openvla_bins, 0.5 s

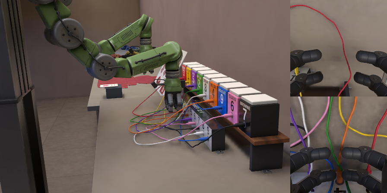R 120 65 1339, 4 97 24, -11 -23 97, 13, tips 18 -18 129, 18 12 128, -18 12 128, -18 -11 128. L 11 -119 1613, 5 97 24, -12 -23 97, 46, tips 18 31 130, 18 -31 131, -18 -31 130, -18 31 131. Base. Camera 447, -5 -97 -24

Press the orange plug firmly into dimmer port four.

132 149 134 128 128 128 32 128 129 129 128 131 129 128 130 129 128 126 129 128 128 128 128 128 128 93 128 128 128 128 128 128 128 128 128 128 128 128 128 128 128
